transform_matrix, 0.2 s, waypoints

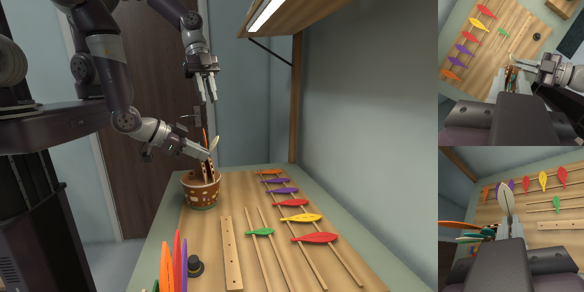R 441 -51 215, 78 27 -56, 18 -96 -21, 8. L 467 -8 368, 14 -37 -92, -92 -38 1, 24. Base. Camera 473 -621 413, 2 96 -30, 100 -5 -6
right matrix: 0.596 0.180 0.782 0.441 -0.063 -0.961 0.269 -0.051 0.800 -0.210 -0.562 0.215; gripper: 0.008
left matrix: 0.356 -0.923 0.144 0.467 -0.844 -0.384 -0.375 -0.008 0.401 0.012 -0.916 0.368; gripper: 0.024
base: 0.000 0.000 0.000

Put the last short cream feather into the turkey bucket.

right matrix: 0.376 0.306 0.875 0.450 -0.053 -0.936 0.349 -0.032 0.925 -0.177 -0.335 0.248; gripper: 0.000
left matrix: 0.355 -0.923 0.145 0.468 -0.843 -0.384 -0.377 -0.008 0.403 0.012 -0.915 0.368
